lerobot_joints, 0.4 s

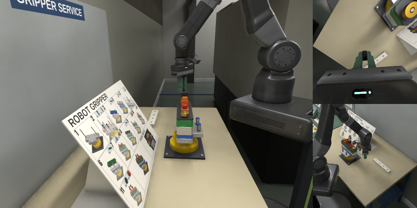R joints -45 34 110 -1 36 39, 372 217 965, 0 -1 -100, -12 99 -1, 13. Torso joints 543. Base. Camera -294 848 1201, 77 -55 -32, -59 -81 -3
{"j1.pos": -45.0, "j2.pos": 34.1, "j3.pos": 109.5, "j4.pos": -0.8, "j5.pos": 36.5, "j6.pos": 38.5, "grip.pos": 12, "t1.pos": 543.0, "forward.pos": 0.0, "left.pos": 0.0, "turn_left.pos": 0.0}

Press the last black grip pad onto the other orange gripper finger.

{"j1.pos": -59.0, "j2.pos": 27.9, "j3.pos": 109.8, "j4.pos": -0.1, "j5.pos": 42.5, "j6.pos": 34.8, "grip.pos": 0, "t1.pos": 543.0, "forward.pos": 0.0, "left.pos": 0.0, "turn_left.pos": 0.0}
